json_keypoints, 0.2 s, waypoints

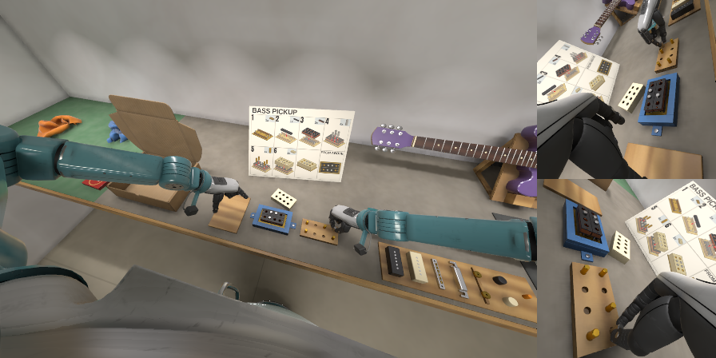R 443 -131 856, 0 0 -100, 70 71 0, 0, tips 15 35 124, 16 54 125, 7 44 71. L 393 233 934, 0 0 -100, -71 70 0, 68, tips 15 10 124, 15 -103 125, 6 -43 74. Base. Head 16 50. Camera 113 21 1455, 61 18 -77, 27 -96 0
{"right": {"points": [442.9, -130.8, 976.3, 436.2, -137.9, 856.2, 450.2, -123.6, 856.3], "thumb": [15.2, 35.1, 124.0], "index": [16.3, 54.1, 125.1], "middle": [6.6, 43.5, 71.2]}, "left": {"points": [392.5, 232.8, 1053.7, 361.7, 263.9, 933.6, 424.5, 202.3, 933.8], "thumb": [14.8, 9.8, 123.7], "index": [15.3, -103.0, 124.6], "middle": [6.2, -43.3, 74.4]}, "base": [0.0, 0.0, 0.000], "head": [0.278, 0.877]}

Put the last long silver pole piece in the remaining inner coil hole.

{"right": {"points": [441.4, -123.5, 998.6, 434.7, -130.6, 878.6, 448.8, -116.4, 878.6], "thumb": [16.4, 47.9, 120.1], "index": [18.4, 41.1, 121.2], "middle": [6.5, 43.5, 68.2]}, "left": {"points": [392.6, 232.9, 1053.8, 361.7, 264.0, 933.7, 424.7, 202.2, 933.9], "thumb": [14.7, 9.3, 123.5], "index": [15.3, -103.0, 124.8], "middle": [6.3, -43.3, 74.5]}, "head": [0.276, 0.877]}
